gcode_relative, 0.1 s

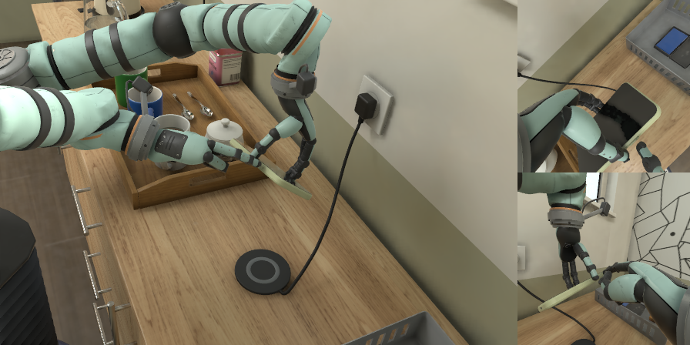R 564 168 1031, 52 54 -66, 85 -36 38, 0, tips 27 65 79, 24 92 102, 4 34 54. L 626 203 1028, -36 -52 -77, -61 -50 62, 72, tips 13 3 105, 18 -81 105, 4 -82 106. Camera 754 -374 1490, -20 75 -63, 94 33 10

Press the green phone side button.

T1 G91 G1 X1.9 Y1.7 Z-1.4
T2 G91 G1 X0.0 Y0.0 Z0.0 A0.0 B0.0 C0.0 S57.2
